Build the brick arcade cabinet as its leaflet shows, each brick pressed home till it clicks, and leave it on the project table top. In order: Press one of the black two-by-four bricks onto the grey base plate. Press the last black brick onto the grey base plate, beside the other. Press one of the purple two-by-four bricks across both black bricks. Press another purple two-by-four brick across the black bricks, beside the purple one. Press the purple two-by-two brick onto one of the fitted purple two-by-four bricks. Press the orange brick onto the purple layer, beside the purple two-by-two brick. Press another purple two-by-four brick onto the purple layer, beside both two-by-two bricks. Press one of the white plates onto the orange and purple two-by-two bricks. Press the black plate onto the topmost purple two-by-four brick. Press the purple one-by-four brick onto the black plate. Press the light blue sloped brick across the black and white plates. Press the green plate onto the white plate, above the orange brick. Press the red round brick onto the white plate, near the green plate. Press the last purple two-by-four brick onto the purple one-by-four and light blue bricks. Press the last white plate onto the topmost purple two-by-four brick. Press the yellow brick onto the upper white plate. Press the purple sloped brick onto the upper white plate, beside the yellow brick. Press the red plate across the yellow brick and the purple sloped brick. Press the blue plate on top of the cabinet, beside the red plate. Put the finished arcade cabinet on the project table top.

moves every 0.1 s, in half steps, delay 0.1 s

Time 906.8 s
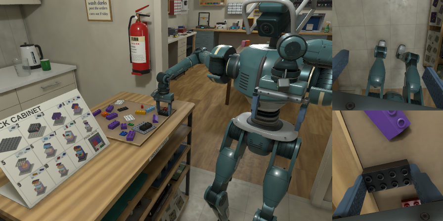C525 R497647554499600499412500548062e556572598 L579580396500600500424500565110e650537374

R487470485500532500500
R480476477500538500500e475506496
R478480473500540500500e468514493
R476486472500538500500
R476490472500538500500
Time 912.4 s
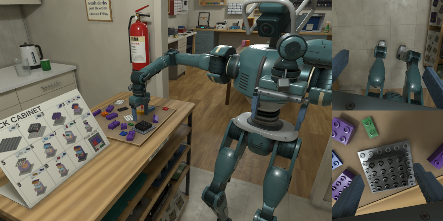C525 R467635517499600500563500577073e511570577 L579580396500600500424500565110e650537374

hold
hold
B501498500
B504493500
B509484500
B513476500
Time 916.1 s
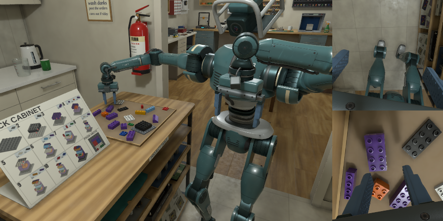C525 R415638571500600499600500498044e487571585 L552580402500600500424500565110e623537380

R492520516501514503500
R497512505
R501504503500502500500
R500500500
hold
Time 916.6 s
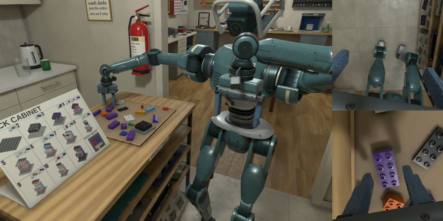C525 R413641574500600499599500489044e486571584 L552580402500600500424500565110e623537380

R498502499
R496512498500502500500
R495524497500504500500
R497530496
R498530499
R500522500
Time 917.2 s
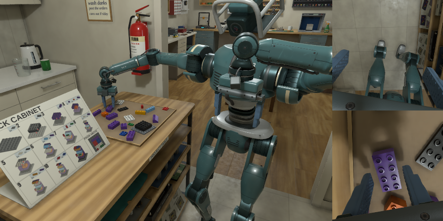C525 R412646573500600500599500487044e484571583 L552580402500600500424500565110e623537380

R500514500
hold
R500502500
hold
R500500500500500500460
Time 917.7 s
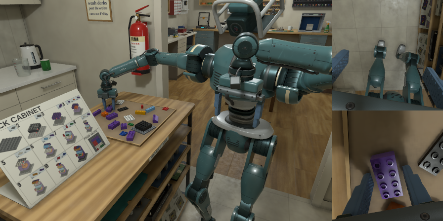C525 R412648573500600500599500488044e483571582 L552580402500600500424500565110e623537380

R500500500500500500460
R500500500500500500460
hold
hold
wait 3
R504484497500498500500
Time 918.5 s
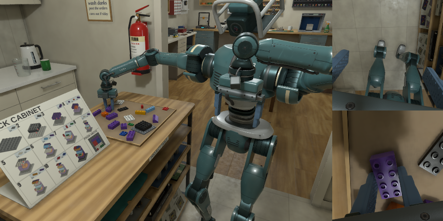C525 R412648573500600500599500488030e483571582 L552580402500600500424500565110e623537380

R509466491500494500500
R527456473500484500500
R547458454500474500500e541512534
R567470437500466500500e547512537
R579482427500462500500e545512531
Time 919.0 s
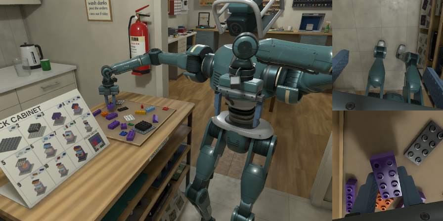C525 R419640567499600500600501501030e492572589 L552580402500600500424500565110e623538380

R586490422501460498500e540506527
R586492418499460497500e530506517
R586494422499460497500
R583492418498460499500
R587496420499460497500
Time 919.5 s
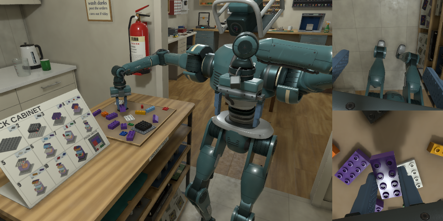C525 R441637547499600500593501536030e500573594 L552580402500600500424500565110e623537380

R585494419499462497500e501500503
R584494421499462497500e491502496
R586494422498460499500e485500490
R582496425499462497500e475494488
R572502431499466497500e464494478
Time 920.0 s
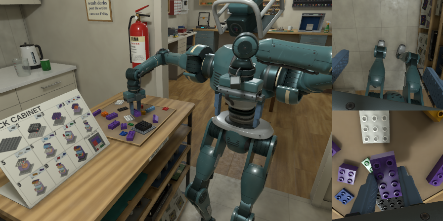C525 R463635526499600500575501566030e497572592 L552580402500600500424500565110e623537380

R551510452499476497500
R529514472498484499500
R513510488
hold
hold
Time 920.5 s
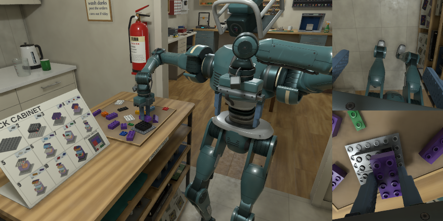C525 R473637517499600499563501577030e492571590 L552580402500600500424500565110e623537380

hold
R497508501502498501500
R496516500
R496518498
R498514499
R500512500
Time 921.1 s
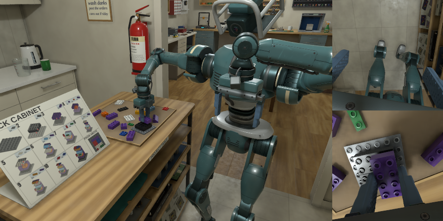C525 R472640517499600500563501578030e491571589 L552580402500600500424500565110e623537380

R500512500
R500514500
R500518500
R500526500
R500532500
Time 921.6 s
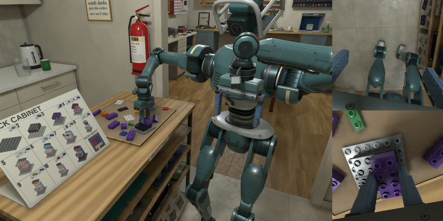C525 R472642517498600500563501578030e490570588 L552580402499600500424500565110e623537380

hold
R500528500
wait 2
R500516500
R500506500499500497511
R500504500
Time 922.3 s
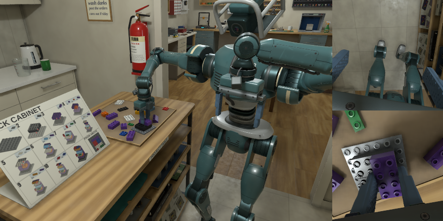C525 R472642517498600500563501578030e490571588 L552580402500600500424500565110e623538380

hold
hold
R500496500
R499482502
R495466502
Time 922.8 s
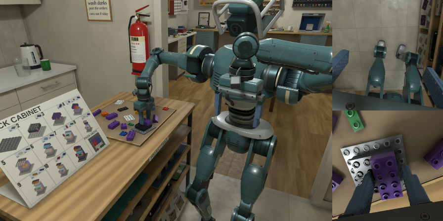C525 R472642517500600500563500578041e491570588 L552580402500600500424500565110e623537380

R482458509
R466460519500500500535e515508510
R443474534e517512511
R423490547500502500500e513506509
R412504552e504502502
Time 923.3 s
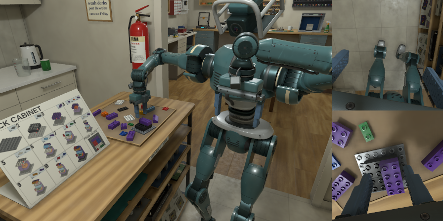C525 R463633522500600499563501578055e495572591 L552580402500600500424500565110e623537380

R411512554e498500499
R409514553500502500500e488498492
R410514556e482498487
R411514554502502501500e479498485
R412516552501502503500
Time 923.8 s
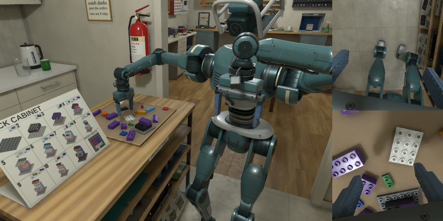C525 R440636536501600499564500577076e492572589 L552580402500600500424500565110e623537380

R415518549
R425518543
R446516531502502501500
R469514518
R487510509
